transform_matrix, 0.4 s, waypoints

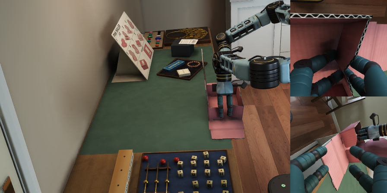R 392 -278 857, -3 94 -35, 32 34 89, 35, tips 18 -26 131, 19 26 131, -19 26 131, -19 -26 131. L 447 75 825, 2 31 -95, 4 95 31, 0, tips 17 6 131, 19 -8 131, -19 2 126, -19 14 133. Base. Camera 585 1425 1640, 12 -88 -46, -99 -7 -11
right matrix: -0.948 0.318 -0.027 0.392 0.086 0.336 0.938 -0.278 0.307 0.887 -0.346 0.857; gripper: 0.035; thumb: 0.018 -0.026 0.131; index: 0.019 0.026 0.131; middle: -0.019 0.026 0.131; ring: -0.019 -0.026 0.131
left matrix: -0.999 0.038 0.018 0.447 0.042 0.949 0.312 0.075 -0.006 0.312 -0.950 0.825; gripper: 0.000; thumb: 0.017 0.006 0.131; index: 0.019 -0.008 0.131; middle: -0.019 0.002 0.126; ring: -0.019 0.014 0.133
base: 0.000 0.000 0.000

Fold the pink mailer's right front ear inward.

right matrix: -0.984 0.028 0.177 0.394 0.178 0.246 0.953 -0.286 -0.016 0.969 -0.247 0.770; middle: -0.019 0.026 0.132
left matrix: -0.999 0.041 0.017 0.446 0.044 0.949 0.311 0.076 -0.003 0.311 -0.950 0.811; thumb: 0.018 -0.004 0.126; index: 0.019 0.007 0.123; middle: -0.019 0.008 0.123; ring: -0.019 -0.007 0.124
